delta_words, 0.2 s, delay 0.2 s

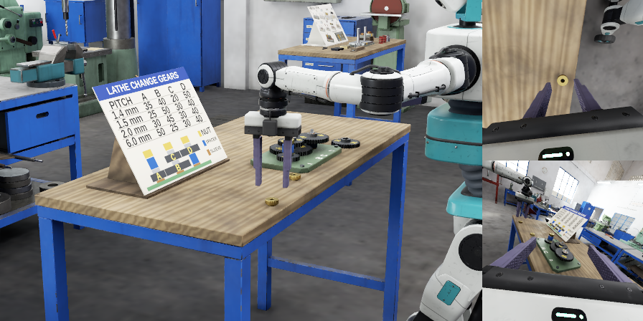R 422 405 2276, -90 7 -44, -44 -22 87, 128. L 78 520 1732, 0 100 0, 97 0 -24, 56. Base. Camera 1441, 0 26 97, 100 0 0

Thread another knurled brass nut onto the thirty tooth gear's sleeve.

L left 1 down 26 tipaway 0
